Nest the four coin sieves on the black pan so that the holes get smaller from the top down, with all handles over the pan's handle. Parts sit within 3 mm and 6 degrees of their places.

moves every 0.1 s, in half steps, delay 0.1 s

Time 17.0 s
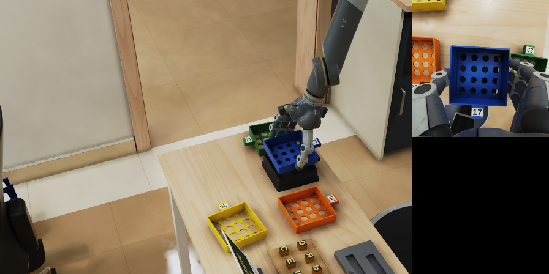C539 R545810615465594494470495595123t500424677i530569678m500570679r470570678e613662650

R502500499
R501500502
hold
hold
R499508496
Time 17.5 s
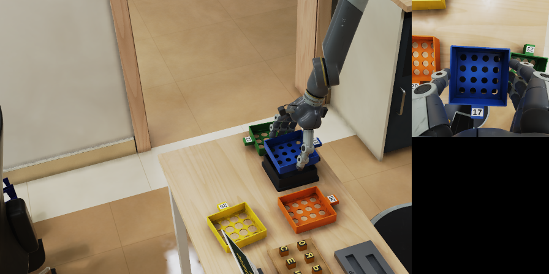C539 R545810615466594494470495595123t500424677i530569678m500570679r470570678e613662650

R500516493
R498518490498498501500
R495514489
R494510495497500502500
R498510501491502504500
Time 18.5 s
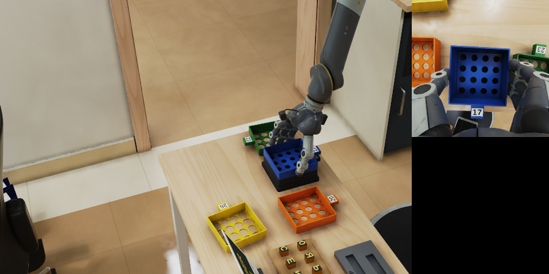C539 R545815614463592487469501595124t500423676i530570678m500570678r470570678e609666653

Rt500498500i500503500m500503500r500503500
Rt500497500i500504500m500504500r500504500
Rt500494500i500508500m500507500r500508500
Rt500496500i500507500m500506500
Rt500499500i500505500m500504500
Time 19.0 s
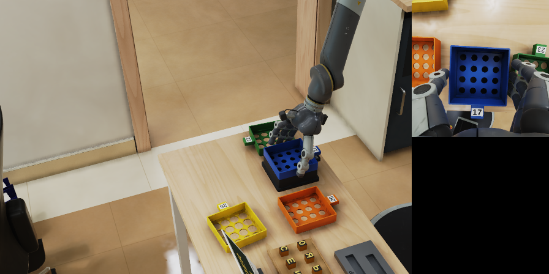C539 R545815614463592488469501595137t500417676i530577678m500577679r470577678e609666653

hold
R500498500t500501500
R500484500m500501500
R502472499
R505464489
R507462483
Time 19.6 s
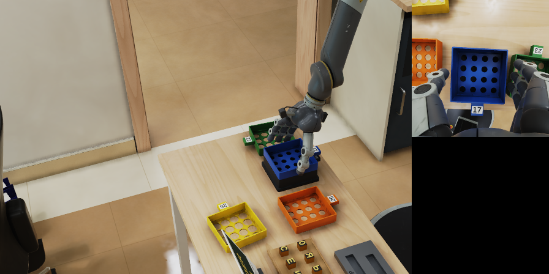C539 R545812614463592487469501595140t500417676i530580678m500580678r470580678e612663650

R505462479500498500500
R514464464
R526470436
R531480412
R531494402502498499500
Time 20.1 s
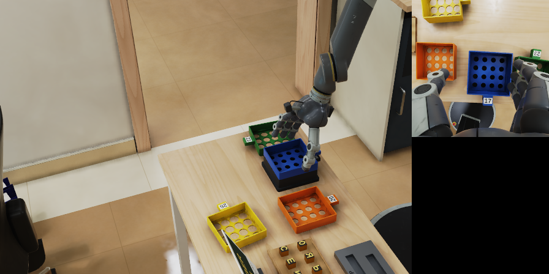C539 R548802604463592487469501595140t500417676i530580678m500580678r470580678e620656642

R534508405
R532516407
R527528410500498500500
R516544422
R505552448
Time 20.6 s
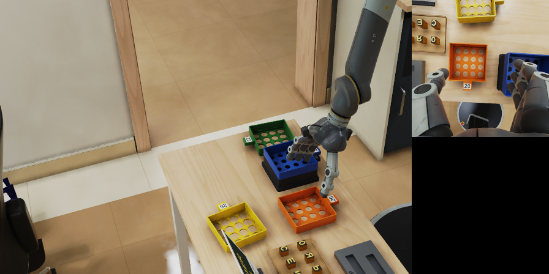C539 R557805578463592487468500595140t500417676i530580678m500580678r470580678e618658626

R495546472
R495532489
R496514498
hold
hold
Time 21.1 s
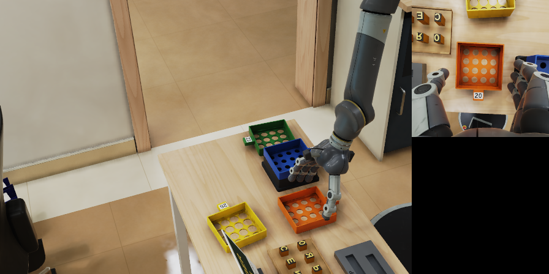C539 R557815570464592487467500595140t500417676i530580678m500580678r470580678e610665618

hold
R500500500
hold
R496510498
R488528496
R481540494
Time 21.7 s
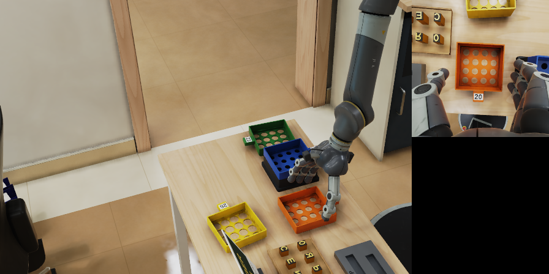C539 R556817569463592487467500594140t500417676i530580678m500580678r470580678e609666618

R483542493
R489530495
R494514499
hold
R500500500
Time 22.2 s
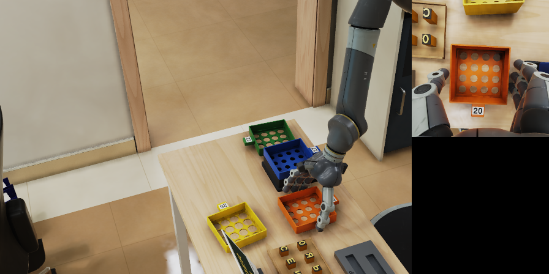C539 R553825568464592487467500594140t500417676i530580678m500580678r470580678e603674617

hold
hold
Rt500505500i500496500m500497500r500497500
Rt500511500i500489500m500489500r500489500
Rt500508500i500499500m500498500r500499500
Rt500502501i500500501m500501500r500501500
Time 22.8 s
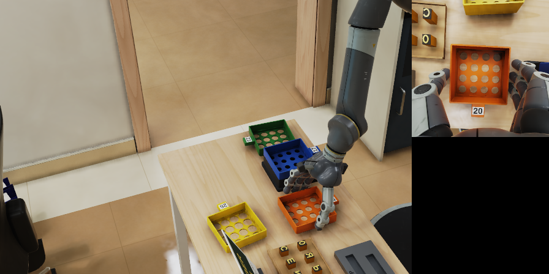C539 R553825568463592487467500594127t500424676i530573678m500574679r470573678e602674617

Rt500506502i500497501m500499501r500498501
Rt500512502i500492501m500493501r500493501
Rt500513502r500493501
Rt500512501i500493501m500494501r500493501
Rt500512501
R500496500i500493501m500494501r500493501
R501488502t500512501i500492501
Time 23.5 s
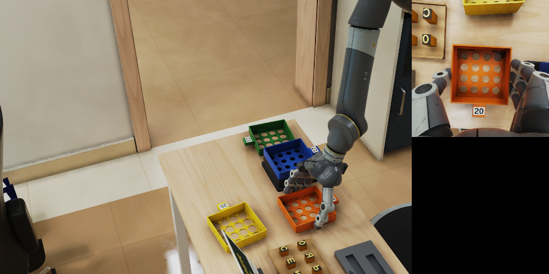C539 R553825568463592487467500594123t500427677i530573679m500574679r470574679e602674617

R500468503e521476502
R499450506502500499500e534462503
R499430516503500498500e545450515
R497420527e545448539
R494430551503502498500
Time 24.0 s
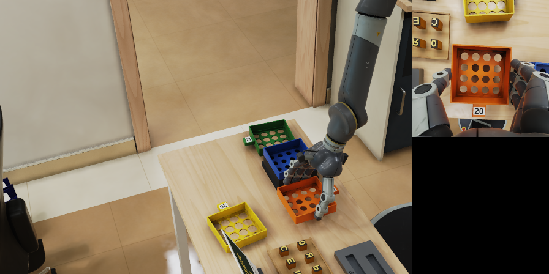C539 R552814570464592488467499595123t500427677i530573679m500574679r470574679e610666619

R490444573503502498500
R488464584503500498500
R487478590505500497500
R486490595505502497500
R486496595503502498500
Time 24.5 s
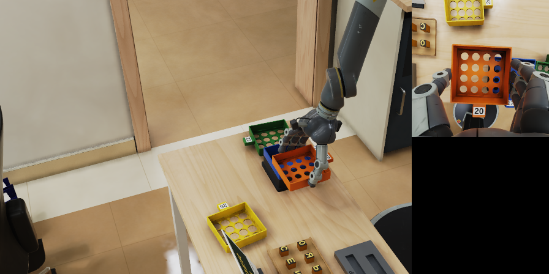C539 R550800589465593492468497595123t500427677i530573679m500574679r470574679e618657636

R487502592
R488508584502502499500
R492512562
R495514538502500499500
R497510520
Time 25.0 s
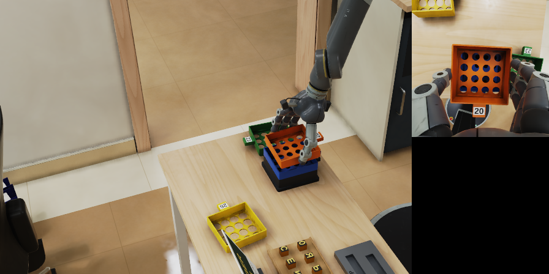C539 R547801612466594493469496595123t500427677i530573679m500574679r470574679e619657649

hold
hold
hold
R500508493503502500500
R499516488
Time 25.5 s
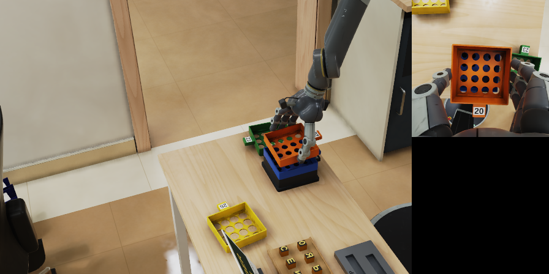C539 R546803615466594494469495595123t500427677i530573679m500574679r470574679e618658650

R497516485
R495512489498500501500
R498510497495500503500
R500510503492500506500
R502508503491500504500
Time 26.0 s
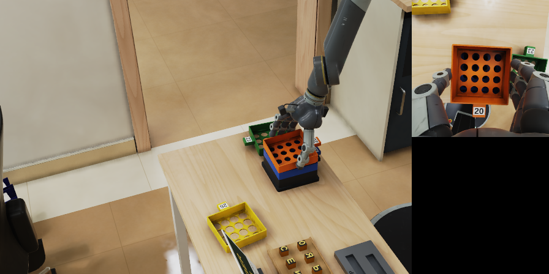C539 R545807612465594494470495595123t500427677i530573679m500574679r470574679e615659645

R503504505492500503500t500509501i500494501m500495501r500495501
R502504506t500503500i500498500m500498500r500498500
Rt500499500i500501500m500501500r500501500
Rt500498500i500502500m500503500r500502500
Rt500497500i500503500m500504500r500504500
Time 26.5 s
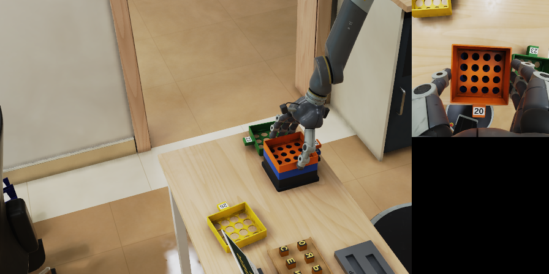C539 R546809613463592489470500595125t500426676i530574678m500574679r470574679e616659641

Rt500496500i500504500m500504500r500504500
Rm500501500r500502500
Rt500496500m500501500r500501500
R500498500t500497500i500501500r500501500
R501488502t500497500i500501500
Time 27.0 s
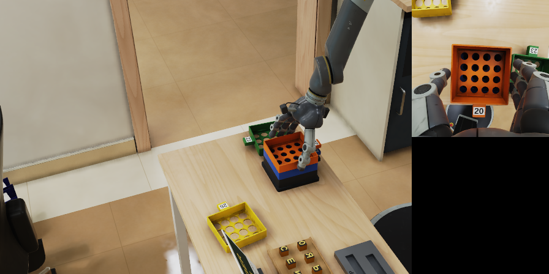C539 R546808613463592489470500595135t500420676i530579679m500579679r470579679e616659641

R497478507m500501500
R493476522500500497500
R491482536501500494500i500501500
R487484541501502494500
R483484549501502492500
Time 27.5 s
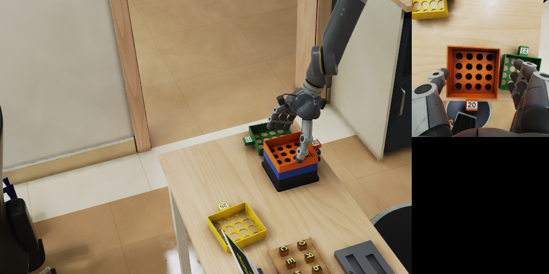C539 R544803619465593490470499596139t500418676i530580678m500580679r470579679e618659653

R479486561502502489500
R476488573501502484500
R473490580503504480500
R471492584505504479500e492538555
R469498585505504479500
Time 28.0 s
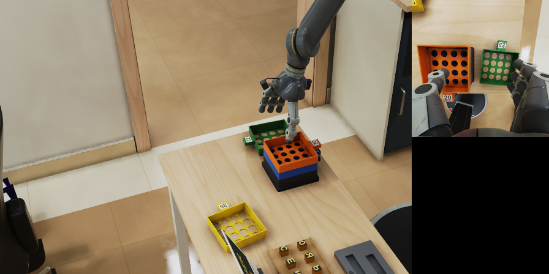C539 R538800638478597493473500596139t500418676i530580678m500580679r470579679e619666675

R473508580505504479500
R479526561505504482500
R488544535505504487500
R497562510506504488500
R502568496505502489500
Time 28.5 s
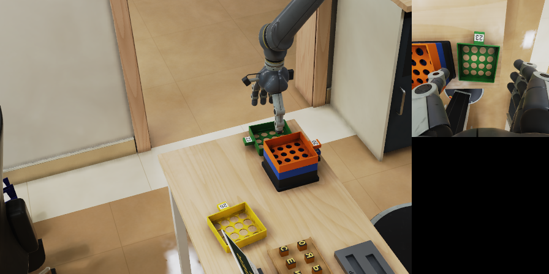C539 R533807654495600498477501597139t500418676i530580678m500580679r470579679e613678684

R501556492504502492500
R501538494
R502518496
R502504499
R500500500500500500500
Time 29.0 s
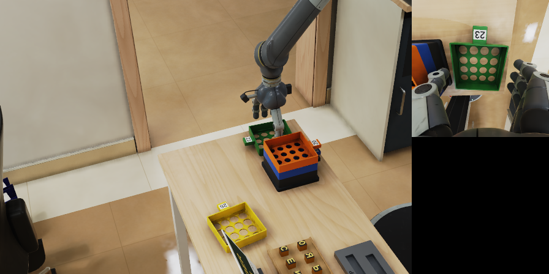C539 R534818653500600500478500598139t500418676i530580678m500580679r470579679e605687682

hold
R500500500
hold
R500504500
R500518500
R500530497
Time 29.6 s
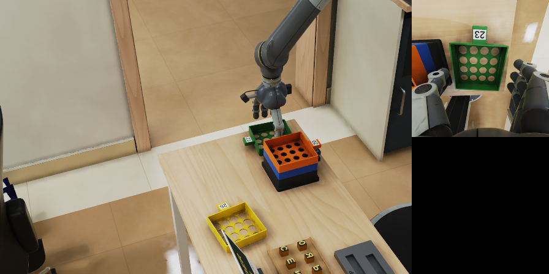C539 R534818653500600500478500598139t500418676i530580678m500580679r470579679e605687682

R500532497
R500528497
R502516499
hold
R500500500
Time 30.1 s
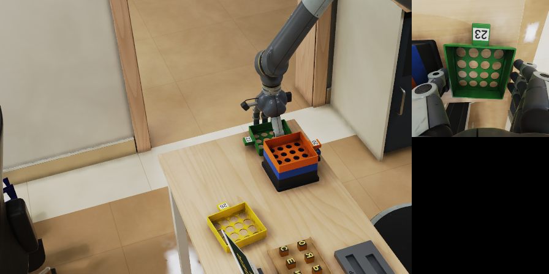C539 R534826653500600500478500598139t500418676i530580678m500580679r470579679e602691682

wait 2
Rt500506500i500495500m500496500r500495500
Rt500511500i500489500m500490500r500490500
Rt500508500i500494500m500494500r500495500
Rt500502501i500501500m500501500r500501500
Rt500506502i500500501m500500501r500499501
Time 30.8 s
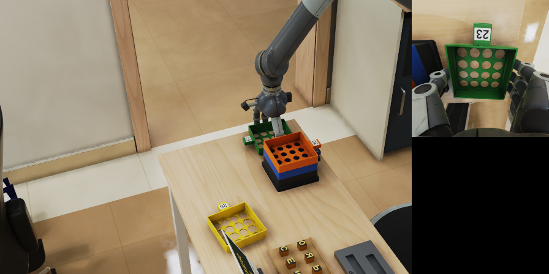C539 R534826653500600500478500598125t500424676i530573678m500573679r470573678e602691682

Rt500513502i500496501m500496501r500495501
R500498500
R498494501500498500500t500512501i500493501m500493501r500492501
R500484503500492500500
R499468506500478500500i500492501
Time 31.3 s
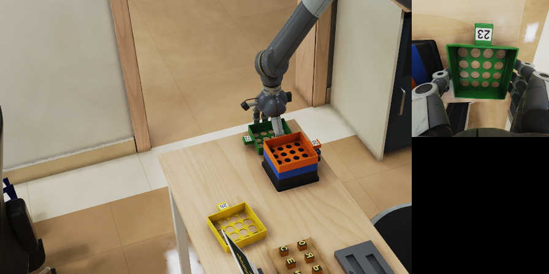C539 R534825653500600500477500597124t500427677i530574679m500574679r470574679e602691682

R499454508500460500500t500512501i500493501r500492501
R497442510499440498500
R497434510499426498500
R496434508499420498500
R498438501498416497500
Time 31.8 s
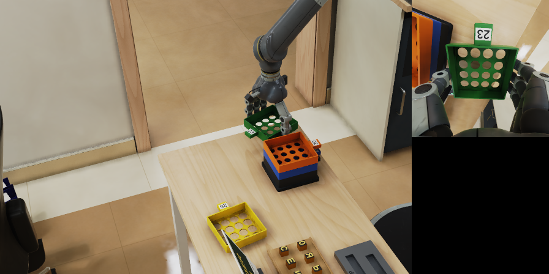C539 R533812655500600500436500577123t500427677i530573679m500574679r470574679e608688688

R504446488498414497500
R509454474496412498500
R512464462496412498500
R513472456497412500500
R514482451497412500500
